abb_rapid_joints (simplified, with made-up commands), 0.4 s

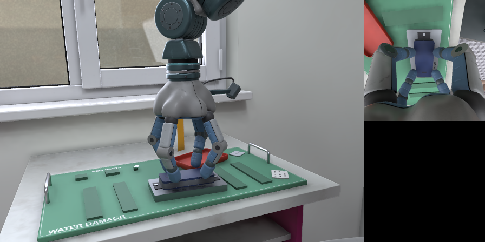R joints 24 -81 13 112 -1 55 -88, 403 223 54, 0 0 -100, -82 57 1, 58, tips 0 -39 157, 39 0 157, 0 39 157, -38 0 158. Torso joints 403. Camera -116 274 246, 98 -9 -20, -10 -99 -3
MoveAbsJ [24.4,-80.6,12.9,112.1,-0.5,54.9,-88.5], v10, fine, tool0;
g_MoveTo 58.3;
Set_thumb [0.0,-38.7,157.2];
Set_index [38.6,0.0,157.4];
Set_middle [0.0,38.6,157.4];
Set_ring [-37.9,0.0,157.7];
Set_torso [402.8];

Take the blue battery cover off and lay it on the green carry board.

g_MoveTo 35.5;
Set_thumb [0.0,-27.4,154.3];
Set_index [21.1,0.0,152.7];
Set_middle [0.0,21.2,152.8];
Set_ring [-21.3,0.0,152.4];
